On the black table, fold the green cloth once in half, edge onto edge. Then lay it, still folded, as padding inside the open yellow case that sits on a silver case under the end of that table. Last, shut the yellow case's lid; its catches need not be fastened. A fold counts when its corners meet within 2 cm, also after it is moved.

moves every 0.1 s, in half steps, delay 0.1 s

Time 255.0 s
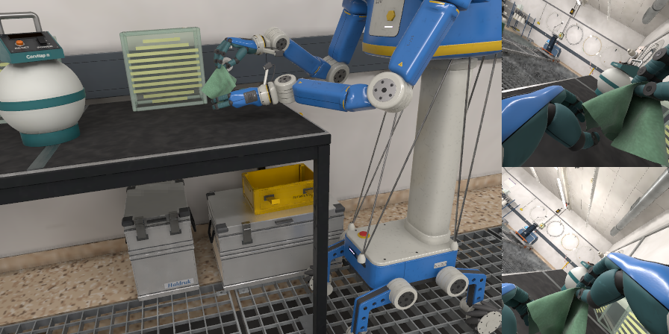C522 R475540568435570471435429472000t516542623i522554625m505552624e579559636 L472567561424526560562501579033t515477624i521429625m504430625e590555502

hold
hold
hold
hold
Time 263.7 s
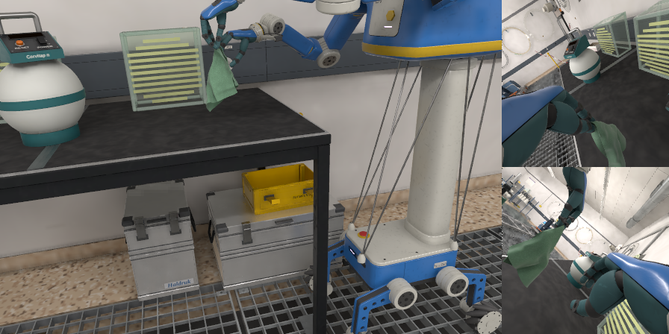C522 R478537591450582473428443461036t515521624i521572625m504573625e577543664 L473521548495598520597500524000t513458625i522451625m503452625e550491477

hold
hold
hold
hold
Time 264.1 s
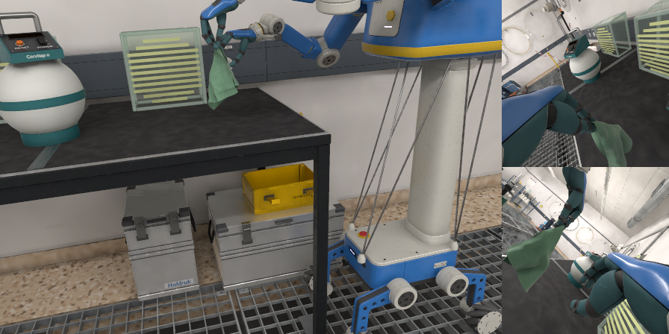C522 R478537590450582473428443460036t515521624i521572625m504573625e577543665 L473521547495598520597500524000t513458625i522451625m503452625e550491477

hold
hold
hold
hold
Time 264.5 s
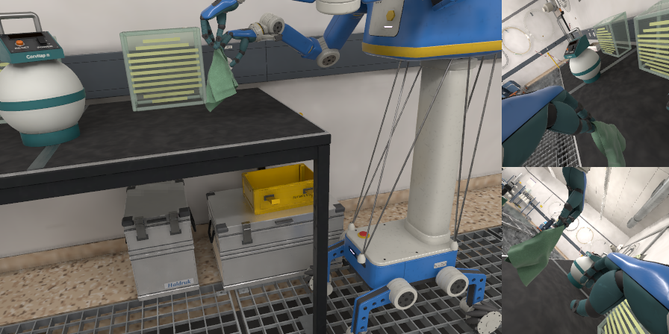C522 R478537590450582473428443460036t515521624i521572625m504573625e577543665 L473521547495598520597500524000t513458625i522451625m503452625e550491477

hold
hold
hold
hold
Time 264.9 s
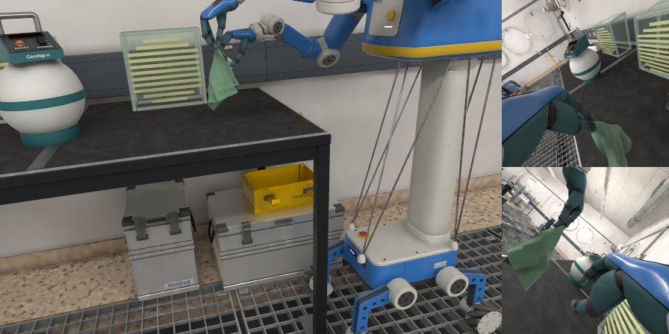C522 R478537590450582473428443460036t515521624i521572625m504573625e577543665 L473521547495598520597500524000t513458625i522451625m503452625e550491477

hold
hold
hold
hold
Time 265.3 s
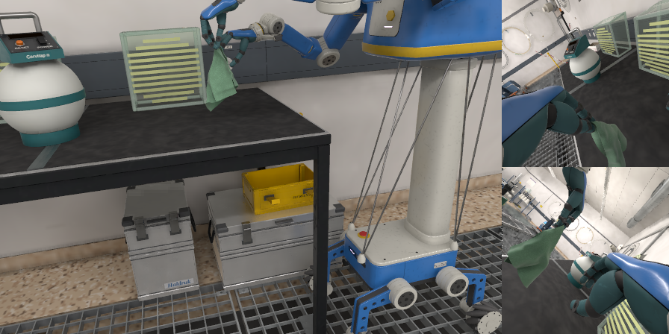C522 R478537590450582473428443460036t515521624i521572625m504573625e577543665 L473521547495598520597500524000t513458625i522451625m503452625e550491477

hold
hold
hold
hold
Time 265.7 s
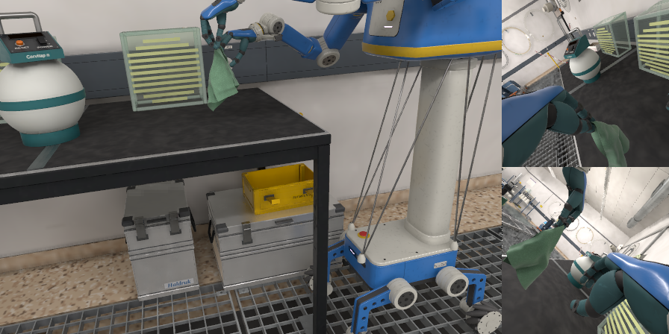C522 R478537590450582473428443460036t515521624i521572625m504573625e577543665 L473521547495598520597500524000t513458625i522451625m503452625e550491477

hold
hold
hold
hold
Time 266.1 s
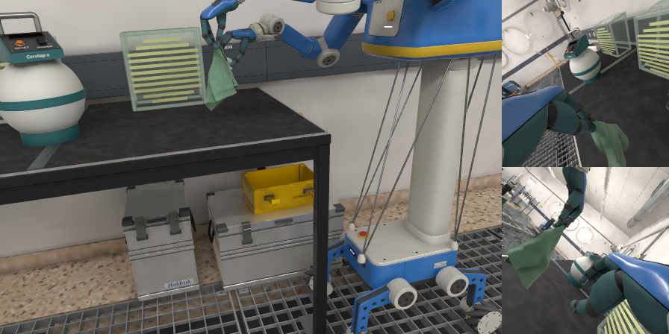C522 R478537590450582473428443460036t515521624i521572625m504573625e577543665 L473521547495598520597500524000t513458625i522451625m503452625e550491477

hold
hold
hold
hold
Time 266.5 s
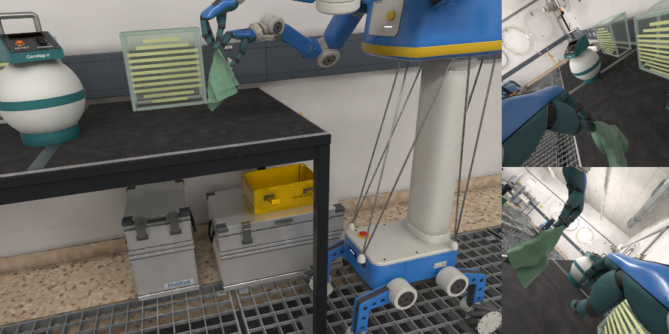C522 R478537590450582473428443460036t515521624i521572625m504573625e577543665 L473521547495598520597500524000t513458625i522451625m503452625e550491477

hold
hold
hold
hold
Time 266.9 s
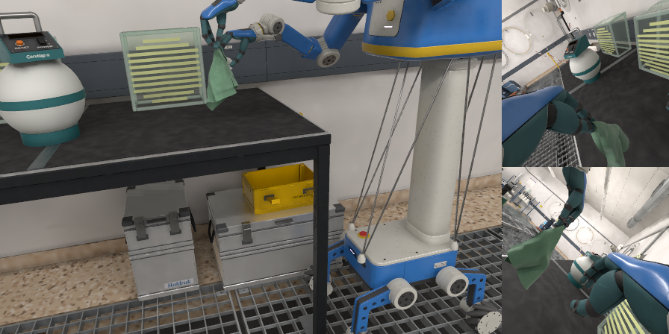C522 R478537590450582473428443460036t515521624i521572625m504573625e577543665 L473521547495598520597500524000t513458625i522451625m503452625e550491477

hold
hold
hold
hold
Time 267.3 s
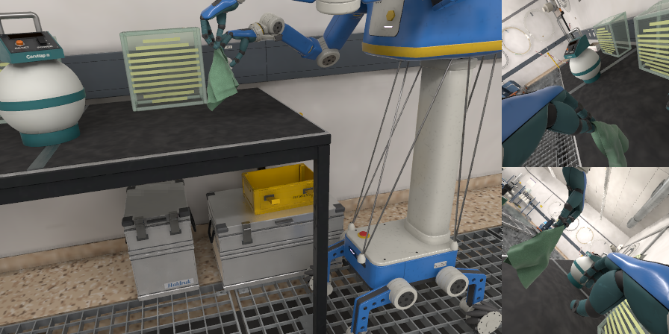C522 R478537590450582473428443460036t515521624i521572625m504573625e577543665 L473521547495598520597500524000t513458625i522451625m503452625e550491477

hold
L506496497496502498500
L508496497489504495500
L512496497483506492500
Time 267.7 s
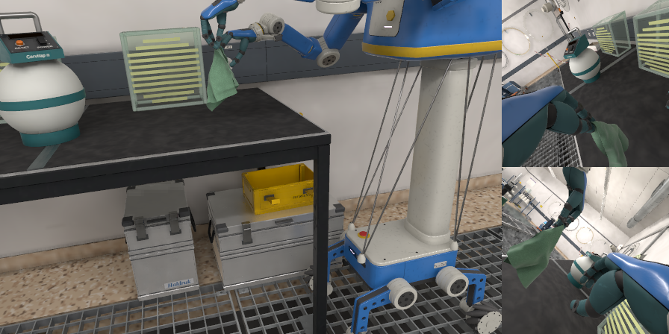C522 R478537590450582473428443460036t515521624i521572625m504573625e577543665 L474521547497599517597500523000t513458625i522451625m503452625e549490478

L514496496477508491500
L516496496473510489500
L516496498472510487500
L516496498472510487500
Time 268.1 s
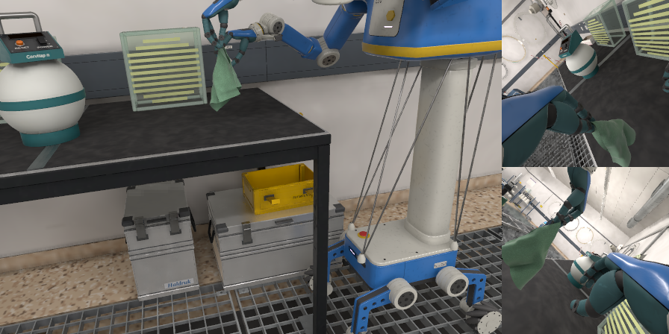C522 R478537590450582473428443460036t515521624i521572625m504573625e577543665 L477521546505600499598495517000t513458625i522450625m503452625e547485482

L516496496473510489500
L518498496473510489500
L517498494473510489500
Re498500498 L518496496472510487500e492472531
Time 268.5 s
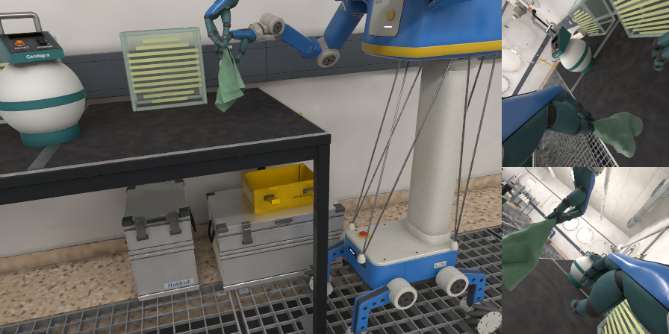C522 R478537591450582473428443460036t515521624i521572625m504573625e577543665 L480521545512597479599490511000t513458625i522450625m503452625e545481488

L516498496472510487500
L516498496473510489500
L518500496473510489500
L518498496473510489500
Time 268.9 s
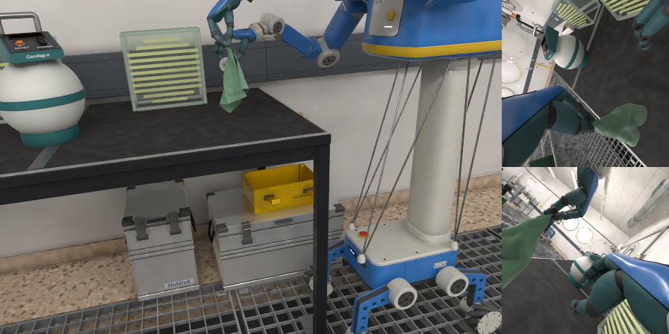C522 R478537591450582473428443460036t515521624i521572625m504573625e577543664 L483521543518590459598483507000t513457625i522450626m503452625e544476494

L518498496472510487500
L518498496473510489500
L516498496475508491500
L512498497481506492500
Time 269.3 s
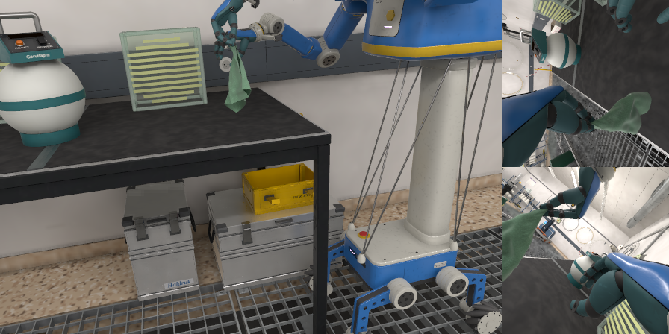C522 R478537591450582473428443460036t515521624i521572625m504573625e577543664 L486521542521578441597477504000t513457625i522450626m503452625e543474500

L510498497487504493500
hold
hold
hold
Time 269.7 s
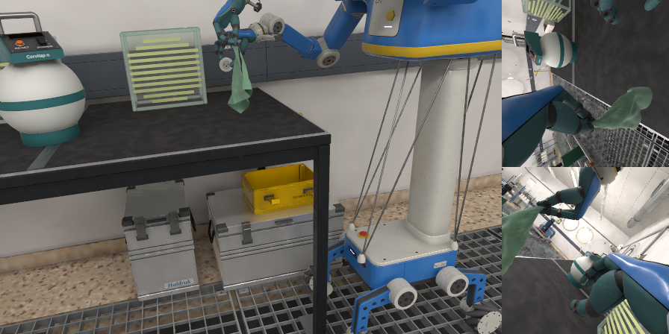C522 R478537591450582473428443460036t515521624i521572625m504573625e577543664 L487521542522574437596474504000t513457625i522450626m503452625e543474502

hold
hold
hold
hold
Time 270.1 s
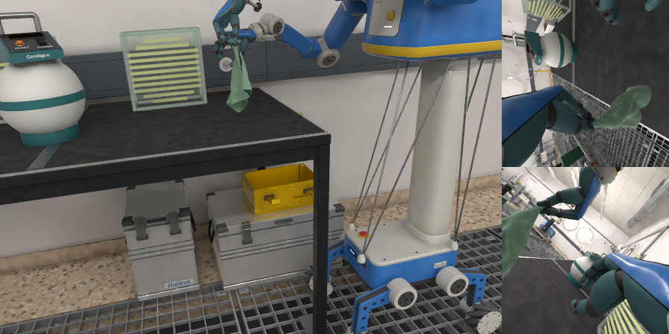C522 R478537590450582472428443460036t515521624i521572625m504573625e577544664 L487521542522574437596474504000t513457625i522450626m503452625e543474501

hold
hold
hold
hold
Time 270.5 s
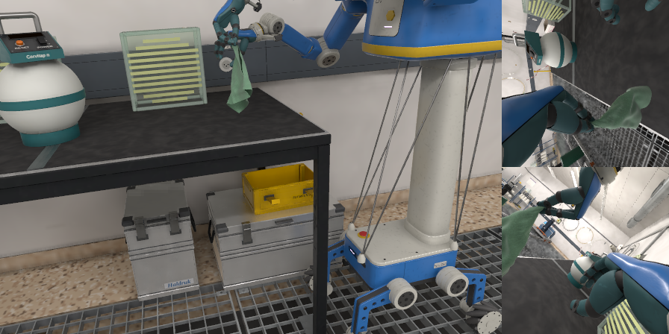C522 R478537590450582472428443460036t515521624i521572625m504573625e577544664 L487521542522574437596474504000t513457625i522450626m503452625e543474501

hold
hold
L506498499500506500500
L508498501500514500500
L510496501500524500500
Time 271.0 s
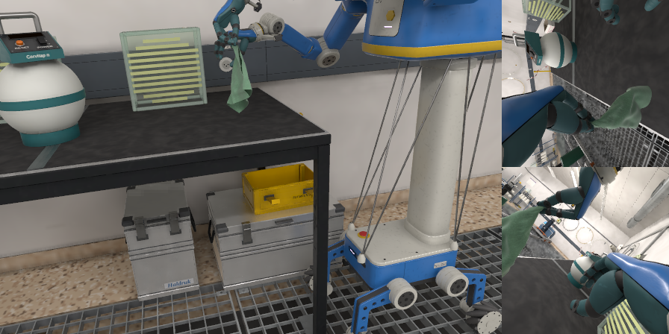C522 R478537591450582472428443460036t515521624i521572625m504573625e577543664 L487521542521574436597474501000t513457625i522450626m503452625e543474500

L512496503502530500500
L512496503502534500500
L513496505502536500500
L513496505502538500500e508492463
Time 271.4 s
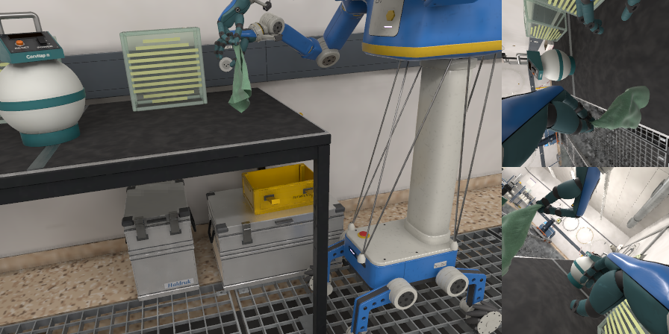C522 R478537590450582472428443460036t515521624i521572625m504573625e577543664 L488520543507575434594474480000t513457625i522450626m503452625e544474493

L514496502502538500500
L514496502502538500500
L514496502502538500500
L514496502502538498500
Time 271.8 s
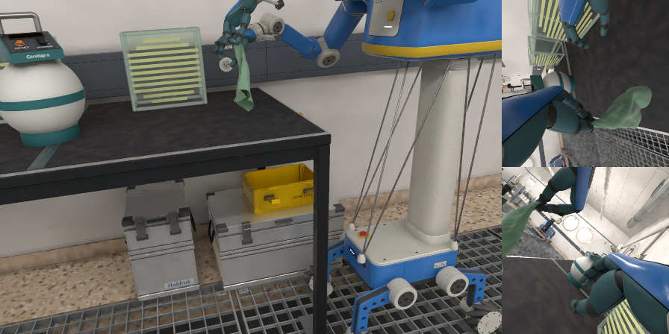C522 R478537590450582472428443460036t515521624i521572625m504573625e577543664 L490520544489575435585474455000t512457625i522450625m503452625e546473485

L512496503502538498500
L512498503502538500500
L513498505502538500500
L511496505502538500500
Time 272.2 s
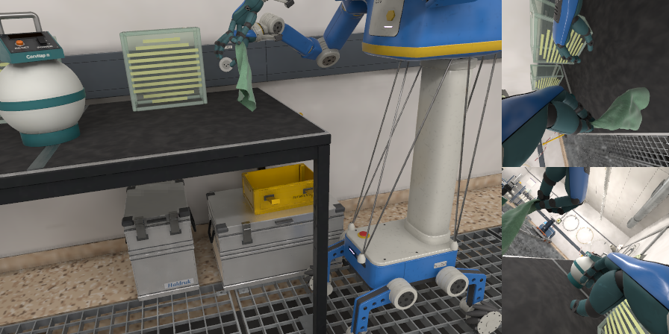C522 R478537590450582472428443460036t515521624i521572625m504573625e577543664 L491520545472576441570474433000t512456625i522451625m503452626e549473477

L511496505500538500500
L509496505500538500500
L509498507500538500500e511500476
L509498505502538500500e513500474
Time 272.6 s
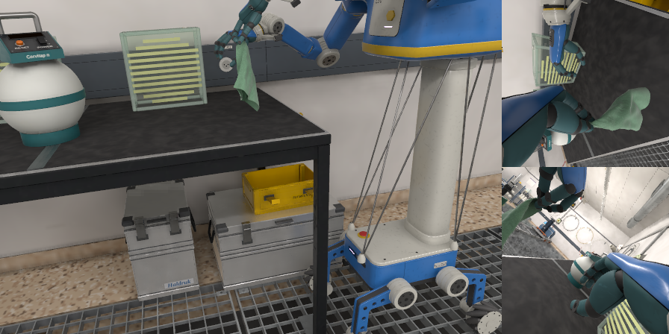C522 R478537590450582472428443460036t515521624i521572625m504573625e577543664 L492520547457576451549474417000t512456625i522451625m503452626e552474471

L509498505500538500500
L509498505500538500500
L509496507500538500500
L507496505502538500500
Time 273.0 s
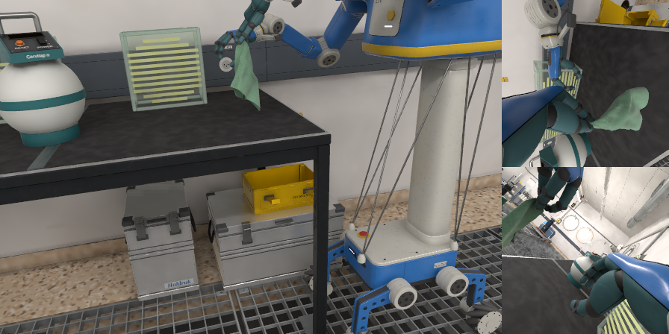C522 R478537590450582473428443460036t515521624i521572625m504573625e577543664 L493520549446576465524474407000t512456625i522451625m503451626e554475466

L507496505502538500500
L507498505500538500500
L507498505500538500500
L504498503500538500500
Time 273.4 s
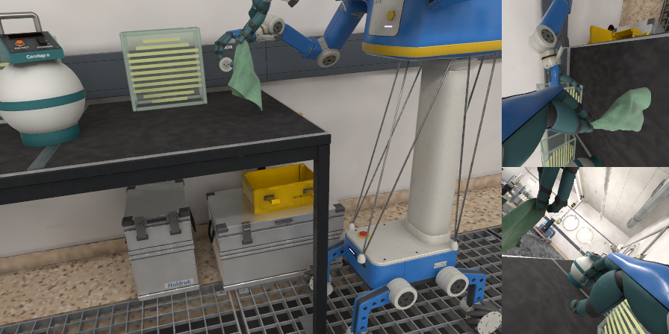C522 R478537590450582473428443460036t515521624i521572625m504573625e577543664 L494520551438576481498474403000t512456625i522451625m503451626e556476463

L504498502500538500500
L504498502500538500500
L504498502500538500500
L504498502500538500500m502510494
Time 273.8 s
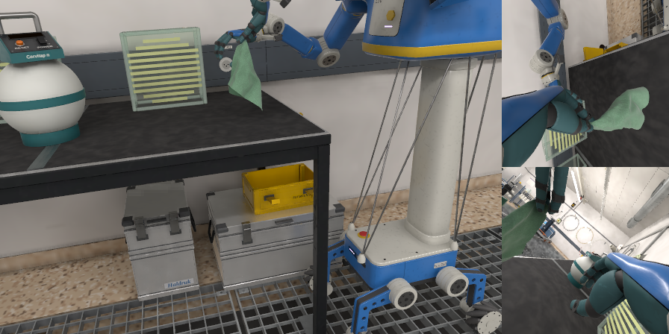C522 R478537590450582472428443460036t515521624i521572625m504573625e577543664 L494520552436577498472474407000t512456625i522451625m503451626e557479461

L502496502500540502500
L502498502500540502500e497514504
Re498500500 L502498500500538500500
L502498500500538500500
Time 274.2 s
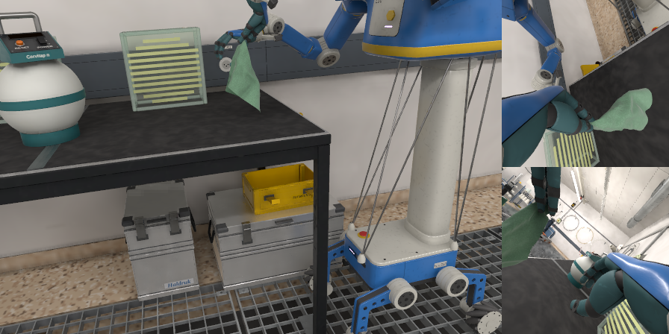C522 R478537590450582472428443460036t515521624i521572625m504573625e577544665 L494521554437576516448474419000t512456625i522451625m503450626e557482462

L502498502500538500500
L502500502500536500500
L500498500500532500500
L502498500500524502500
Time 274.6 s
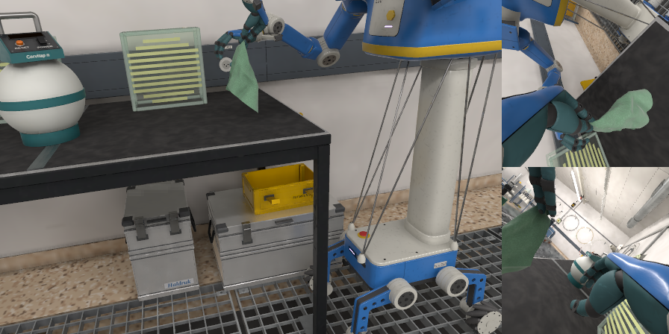C522 R478537590450582473428443460036t515521624i521572625m504573625e577543665 L494521555444577532429475434000t511456625i522452625m503449626e555485466

L502498500500516502500
L504496500498508500500
L504496500
L504496500500500500500
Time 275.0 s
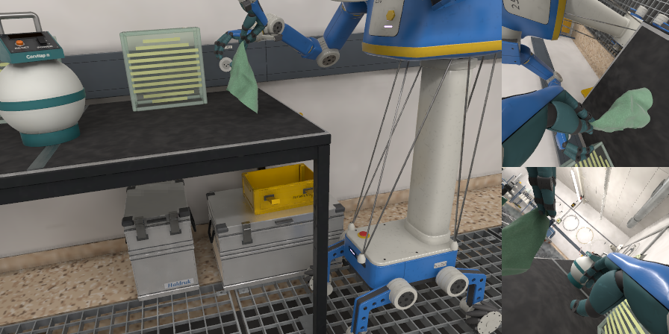C522 R478537590450582473428443460036t515521624i521572625m504573625e577543665 L494521555447577537422475442000t511456625i522452625m503449626e554486467

L502498498
hold
hold
hold
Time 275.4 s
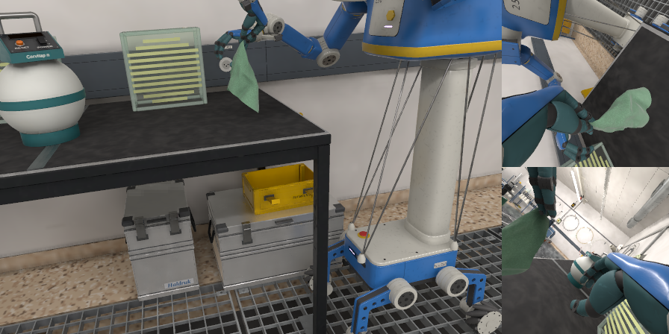C522 R478537590450582473428443460036t515521624i521572625m504573625e577543665 L494521555447576537422475442000t511456625i522451625m503449627e554486467

hold
hold
hold
hold
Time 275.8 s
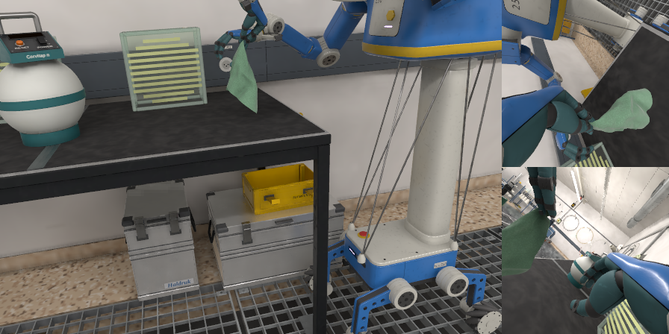C522 R478537590450582472428443460036t515521624i521572625m504573625e577543665 L494521555447576537423475442000t511456625i522451625m503449627e554486467

hold
hold
hold
hold
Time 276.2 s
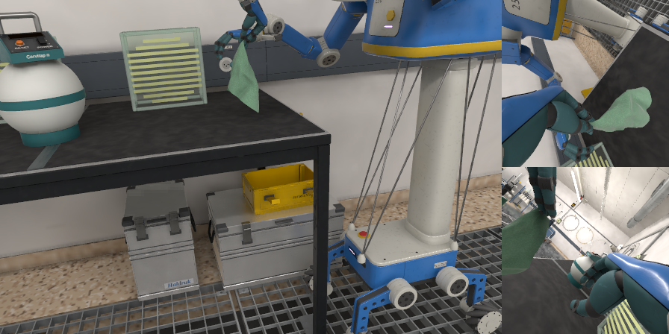C522 R478537590450582473428443460036t515521624i521572625m504573625e577543665 L494521555447576537423475442000t511456625i522451625m503449627e554486467

hold
hold
hold
hold
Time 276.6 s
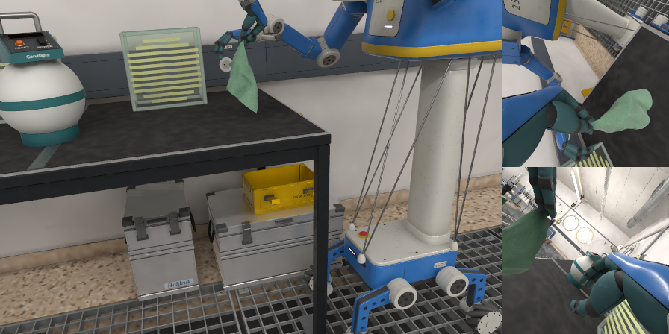C522 R478537590450582473428443460036t515521624i521572625m504573625e577543665 L494521555447576537423475442000t511456625i522451625m503449627e554486467

hold
hold
hold
hold
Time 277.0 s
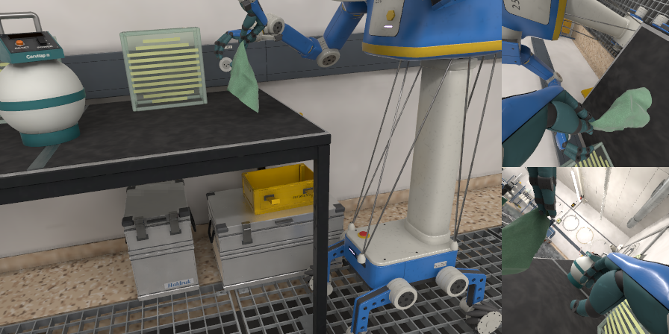C522 R478537590450582473428443460036t515521624i521572625m504573625e577543665 L494521555447576537423475442000t511456625i522451625m503449626e554486467

hold
hold
hold
hold
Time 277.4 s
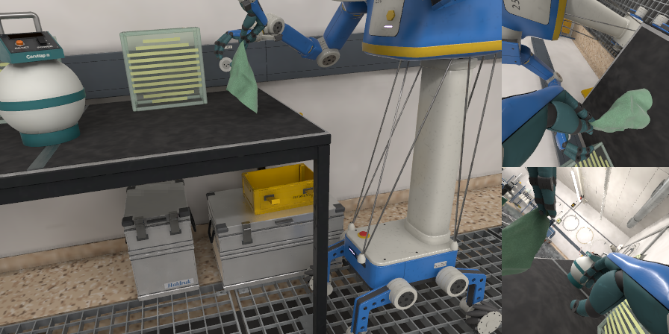C522 R478537590450582473428443460036t515521624i521572625m504573625e577543665 L494521555447576537422475442000t511456625i522451625m503449626e554486467

hold
hold
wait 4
R501500512503498496500 L512500515
R499502524507496491500 L520502532
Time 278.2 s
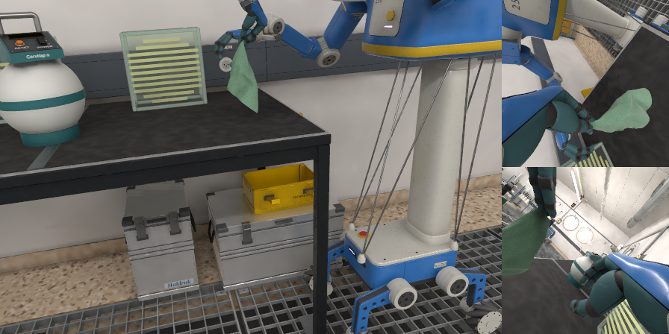C522 R478537591450582472428443460036t515521624i521572625m504573625e577542665 L494521555447576537423475442000t511456625i522451625m503449626e554486467

R497506543510492485500 L530504553
R497510557514490480500 L536506566500500502500
R496512569517486476500 L541506574
R495512573519486474500 L541508574e482494536
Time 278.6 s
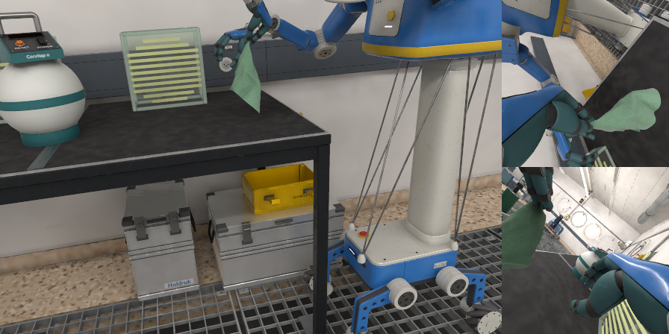C522 R477540600462590477425456451036t515521624i521572625m504573625e574529677 L500522567447576537423474442000t511456625i522451625m503449626e551487473

R494508567517488474500 L536512562
R495508559514490478500 L530516553
R497506543510492483500 L525524537
R499502526509494489500 L517532520
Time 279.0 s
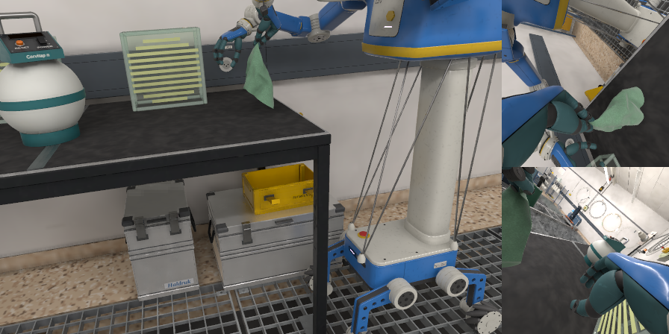C522 R476543614479597485423474441036t515521624i521572625m504573625e571517683 L506526580447576537423474442000t511456625i522451625m503449626e549487478

R501498510505496493500 L505538489
R504498502 L494540463
R504498498 L486542447
L485546445
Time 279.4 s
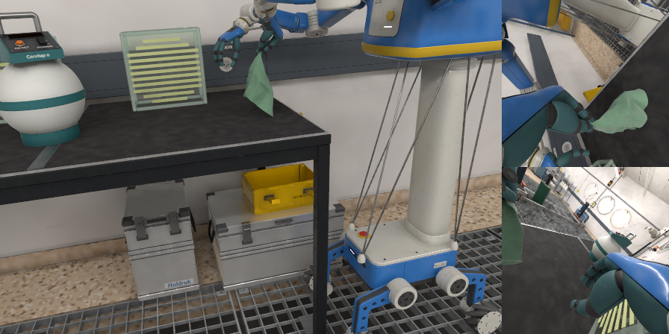C522 R476544617484598487424479439036t515521624i521572625m504573625e570516683 L506534577447576537423474442000t511456625i522451625m503449626e551492475

L485548445
L483550446e517524476
L483552444
L483550446
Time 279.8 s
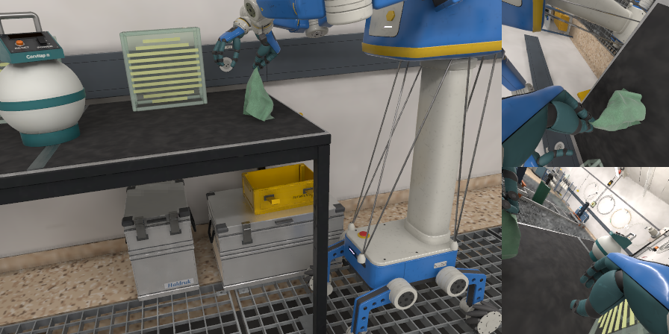C522 R476543617484598487424479439036t515521624i521572625m504573625e570516683 L502545566447576537423474442000t511456625i522451625m503449626e555498469

L483552444
L483548446
L483546444
L483546444
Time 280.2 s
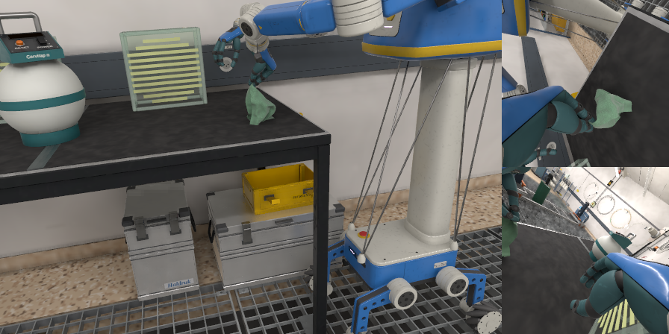C522 R476544617484598487424479439036t515521624i521572625m504573625e570516683 L499556555447576537423474442000t511456625i522451625m503449626e559504465

L483548444
L484546448e511516493
L486540451
L489532455
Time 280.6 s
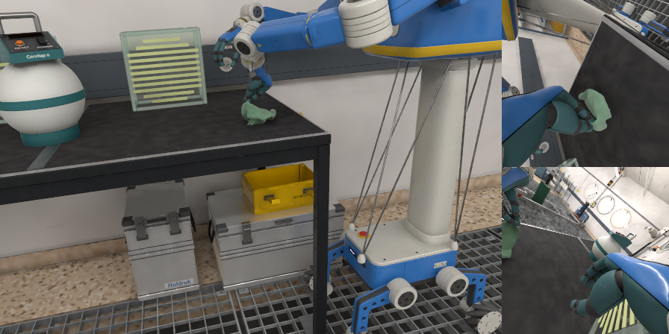C522 R476544617484598487424479439036t515521624i521572625m504573625e570516683 L495566544447576537423474442000t511456625i522451625m503449626e562508463

L489530457
L487526459
L490524465
L492518471
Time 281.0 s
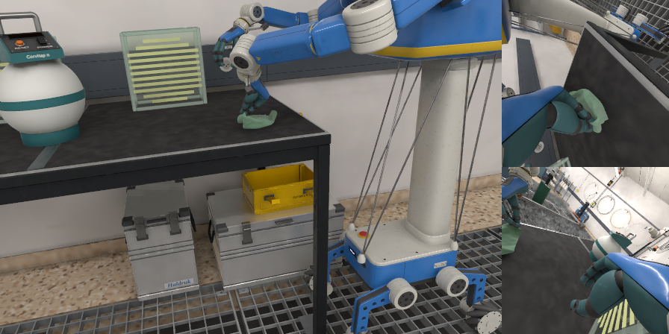C522 R476544617484598487424479439036t515521624i521572625m504573625e570516683 L492572535447576537423474442000t511456625i522451625m503449626e564511463

L496510482
hold
hold
hold
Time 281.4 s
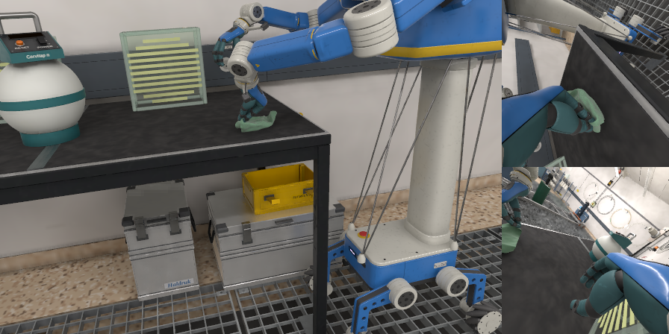C522 R476544617484598487424479439036t515521624i521572625m504573625e570516683 L491575532447576537423474442000t511456625i522451625m503449626e564512463

hold
R506500485500494500500
R510506469502488498500t500501500i500499500
R518512448503482496500t500505499i500497499m500499500
R522516431505476495500t499500500i500499500m500501500
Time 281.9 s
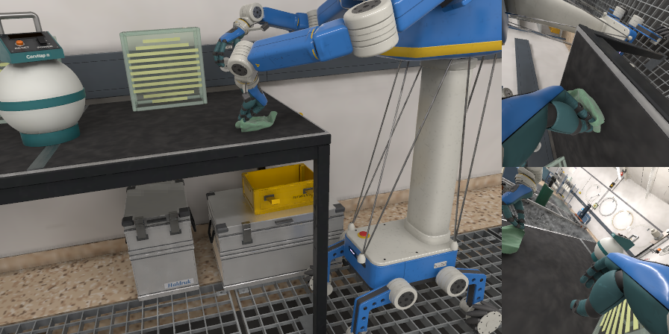C522 R478545613486598487427481434036t515522624i521572625m504573625e568517681 L491575533447576537423474442000t511456625i522451625m503449626e564512463

R526520416505470495500t500504499i500498499m500499500
R529522406505466493500t500498500i500501500m500501500
R529524404505464493500t500503500i500498500m500499500
R529526404505464491500t500499501i500500501m500498501
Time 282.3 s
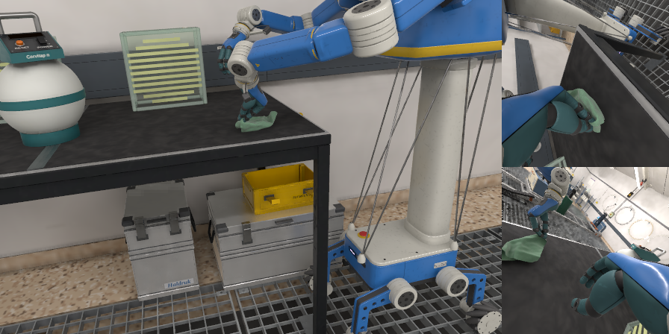C522 R483550596492599489442486419033t515524624i521570625m504573625e558520674 L491575532447576537423474442000t511456625i522451625m503449626e564512463

R529526408505466491500t500504500i500498500m500499500
R528526412505468493500t500499500i500501500m500499500
R525530422505472495500
R522534433505474495500
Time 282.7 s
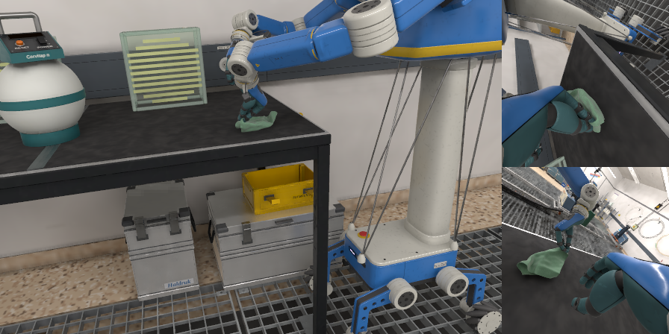C522 R488556578500600492463492408030t515525624i521570625m504571625e549524663 L491575532447576537423474442000t511456625i522451625m503449626e564512463

R521540441505476495500
R521542443503478496500
R520542445503480496500
R520540447504480498500
